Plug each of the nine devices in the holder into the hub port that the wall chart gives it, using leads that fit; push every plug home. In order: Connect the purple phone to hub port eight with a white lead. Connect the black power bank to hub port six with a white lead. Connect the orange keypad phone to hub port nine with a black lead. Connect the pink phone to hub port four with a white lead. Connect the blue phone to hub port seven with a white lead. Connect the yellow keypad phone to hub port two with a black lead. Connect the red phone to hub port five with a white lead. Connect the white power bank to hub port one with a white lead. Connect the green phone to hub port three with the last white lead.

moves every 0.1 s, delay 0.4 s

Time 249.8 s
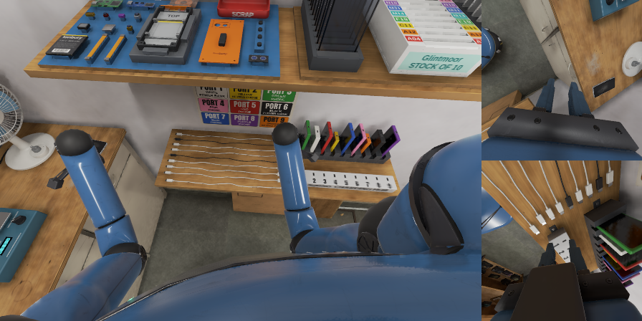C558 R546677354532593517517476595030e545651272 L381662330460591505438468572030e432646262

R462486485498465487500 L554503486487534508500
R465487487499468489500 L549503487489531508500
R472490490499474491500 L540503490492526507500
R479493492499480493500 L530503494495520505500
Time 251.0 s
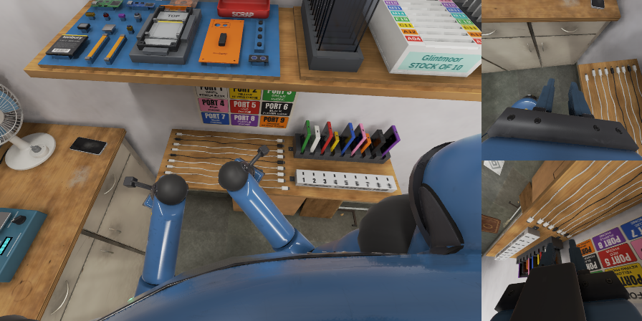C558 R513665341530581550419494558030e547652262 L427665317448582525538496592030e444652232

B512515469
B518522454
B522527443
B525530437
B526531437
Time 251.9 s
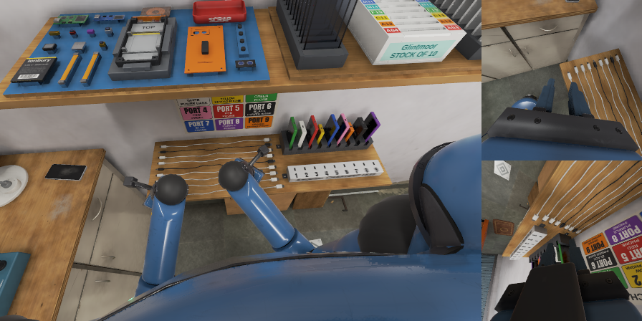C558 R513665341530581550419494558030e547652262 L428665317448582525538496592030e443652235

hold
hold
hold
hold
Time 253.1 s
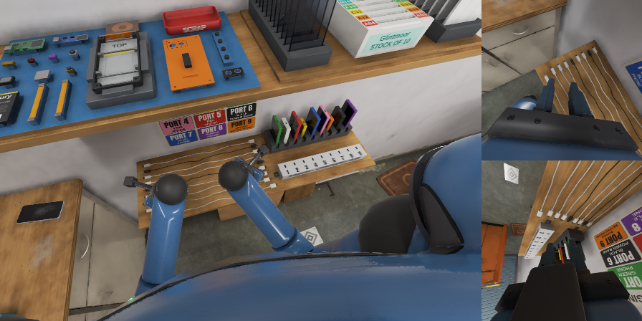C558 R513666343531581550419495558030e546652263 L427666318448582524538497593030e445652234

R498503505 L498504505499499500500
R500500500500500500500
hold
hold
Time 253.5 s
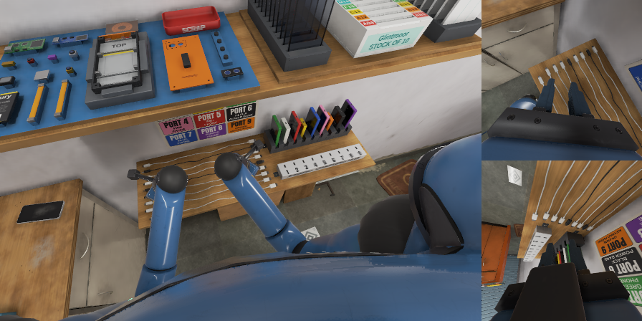C558 R511672350534583545421499561030e541651268 L425672325448583521536500593030e445652239

hold
hold
hold
L500500500
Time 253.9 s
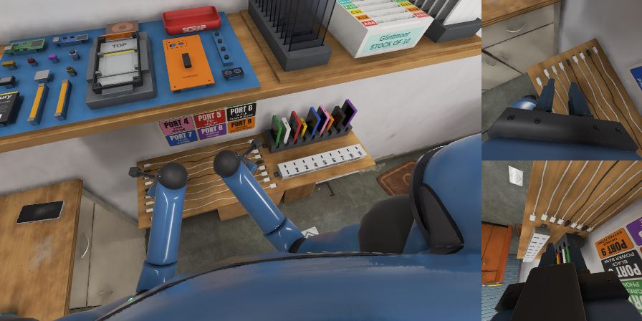C558 R511672351534583545421500561030e541651269 L425672327448583520535500594030e445652241

hold
hold
hold
hold
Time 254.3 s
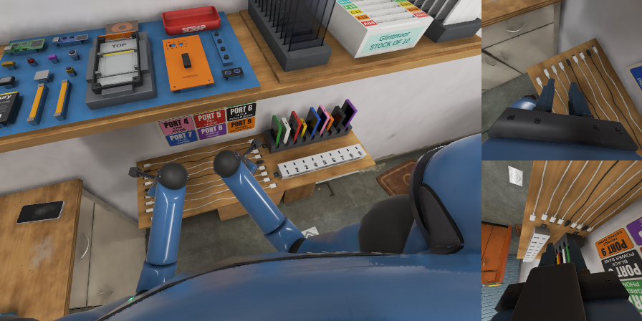C558 R511672351534583545421500561030e541651269 L425672326448583520535500594030e445652240

R503501500501502499500 L498502498500498502497
R508504498502505497500 L496505495501495504500
R515508496503510495500 L493509490501491507500
R522512494505515493500 L489514485500486510500
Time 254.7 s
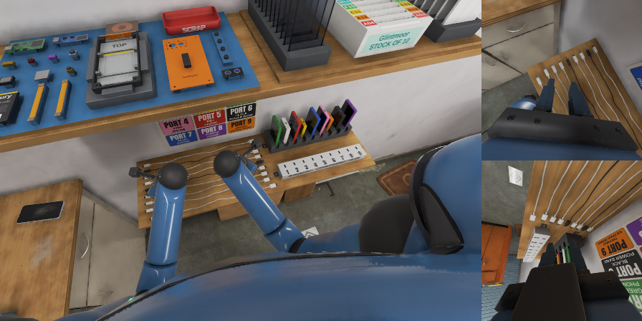C558 R511672351534583545421500561030e541651269 L425672327448583520535500594030e445652241

R530517492507520490500 L485519479500480514500
R535520490508523488500 L483522475501477517500
R535521490508524488500 L484524475501477518500
R532522491507522489500 L486525477501478516500
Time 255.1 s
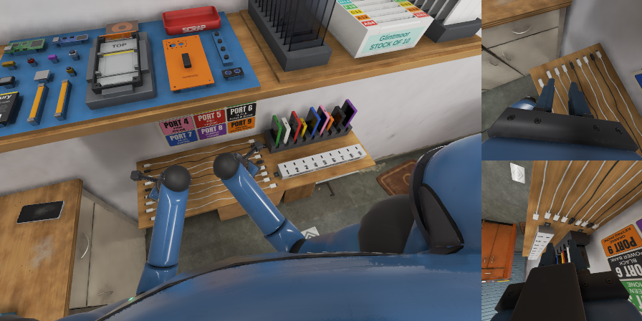C558 R516675350544579543428501570030e542652268 L422676323439578514525502597027e445652239

R524524493506518490500 L490524483501483513500
R515524496504513493500 L495523490501488509500
R506524499502507497500 L501522498500493504500
R499524502501503499500 L504520503499496501500
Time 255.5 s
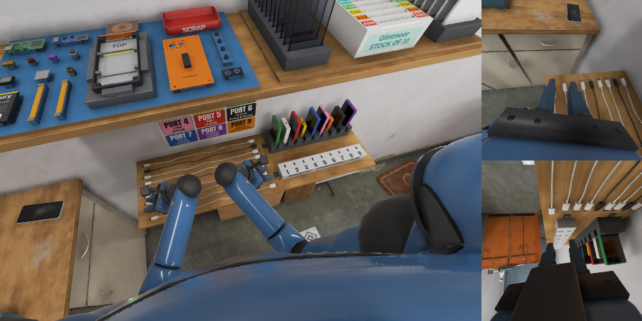C558 R531684345570564532457502590030e543652267 L415686313420560491490502599027e446652240

R497519502 L504515504
R497512501 L503509503
R498505501 L502504501
hold
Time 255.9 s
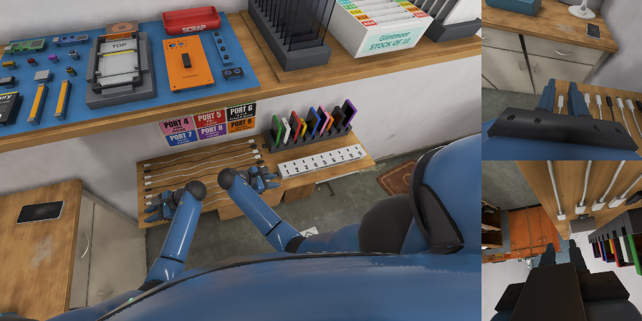C558 R536695344580556522473500596030e540651271 L413696309416550477474500596027e447651247

hold
hold
hold
R500502500500500500494 L500502501500500500493
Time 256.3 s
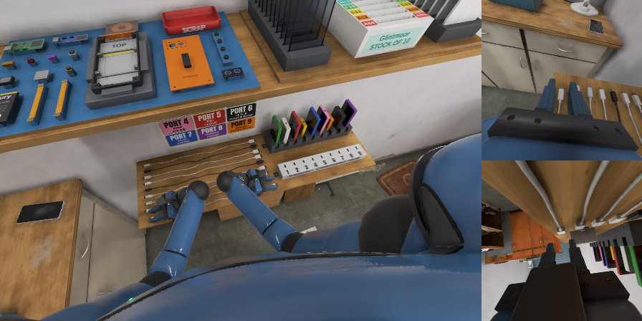C558 R535700345580556522473500596030e539651272 L415700310417550477473500596027e448650248

R499504501 L499504501
R499507502500499500500 L499506501
R499509502 L499509501
R500509501 L499509501500500501500
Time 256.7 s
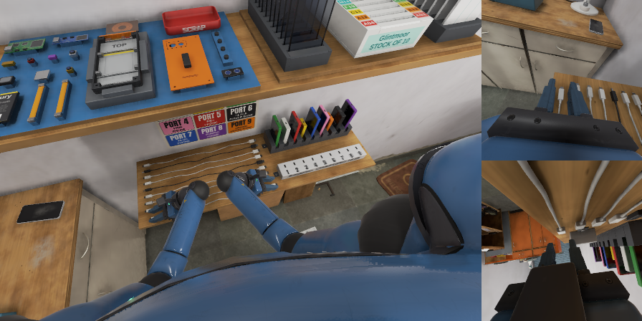C558 R535700345580556522473500596030e539651272 L414700311417550477473500596027e448650249

R500508501 L500508500
R500507500 L501507500
R500505500 L500505500
hold
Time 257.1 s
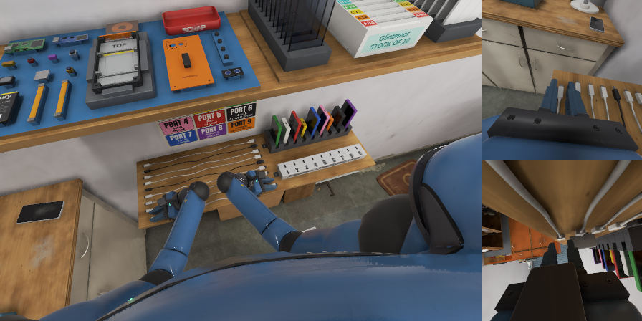C558 R535704345580556523472500596024e538651273 L414704311416550476473500596020e448650250

L500501500
hold
R500500500500500500477 L500501500500500499481
hold
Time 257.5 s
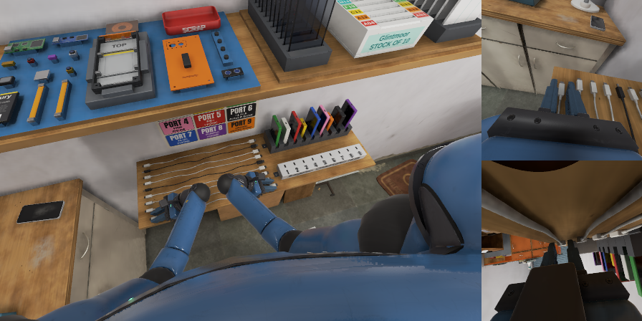C558 R535706346580556523472500596024e537650274 L414706311416549477473500596019e448650251

hold
hold
hold
hold
hold
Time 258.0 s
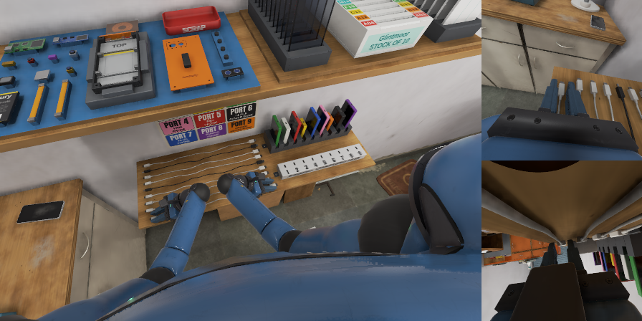C558 R535706346580556523472500596024e537650274 L414706311417550476473500596020e448650251

hold
hold
hold
R500496499 L501496500
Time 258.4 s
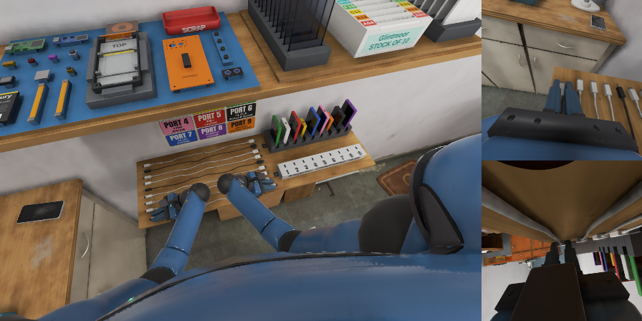C558 R535706346580556523472500596015e537650274 L414706311417550476473500596011e448650251

R501490498 L503490500
R501482497502501501500 L507481502501500498500
R502475496506502502500 L511474507503501494500
R503471497511505505500 L517469518507504487500
R503469498516508507500 L523466529511506481500
R503469500519509508500 L526465536513507478500
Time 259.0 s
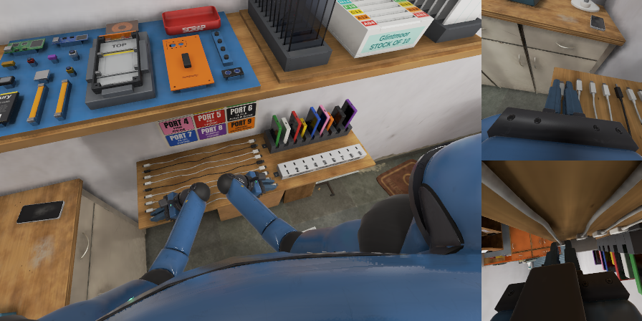C558 R535703345580556523473500596015e539651271 L415703311417551477473500596011e448650249

R503470501520510509500 L527464540515507476500
R503471502520510509500 L529466542515506476500
R503473502521510509500 L531468543515505476500
R504475501521510509500 L535470543513503475500
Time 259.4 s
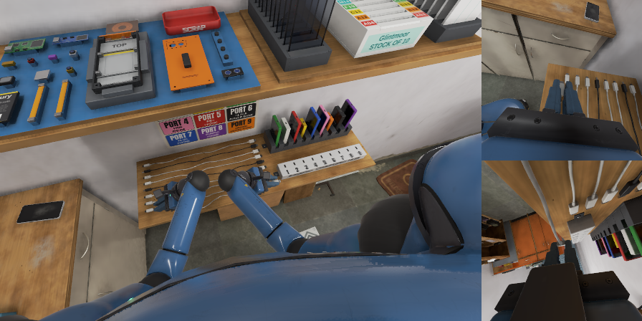C558 R536690344577558527482478596015e543652267 L424689321430571490479493597011e448650250

R505477501520510508500 L539473542511501474500
R505480501519509508500 L542477541507500474500
R505483501519509508500 L544481541502500474500
R505486501518509508500 L547486539497500476500
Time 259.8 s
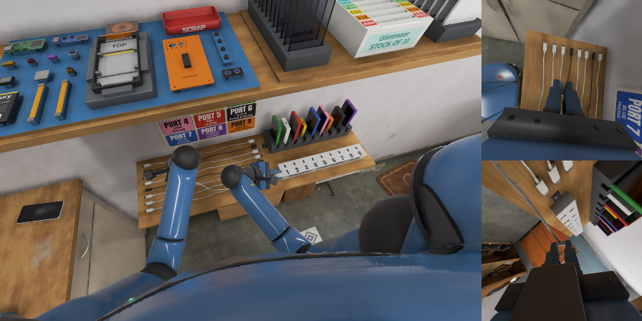C558 R537677344573559535502448585015e546652263 L438674340461591514482478596011e449648260

R505488502516508508500 L548489537493500479500
R506490502516507507500 L549491536491502481500
R507492501515507506500 L549493536492502483500
R506493500514507506500 L548494535498501483500
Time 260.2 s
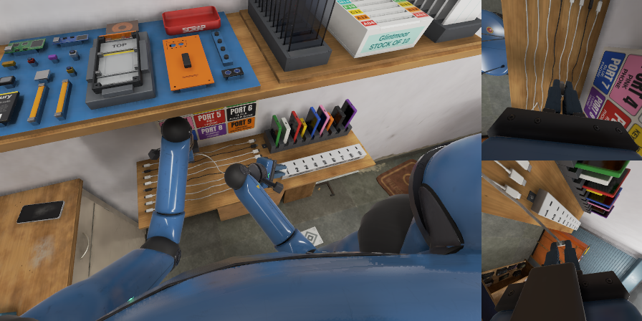C558 R540669345571557542521426564015e549652260 L457664358499598520473480594011e450640277

R506493500514507506500 L546494534503500483500
R505494499512505505500 L538495529504500486500
R503495499509504504500 L530496523503500489500
R502496500506503503500 L521499515502499492500
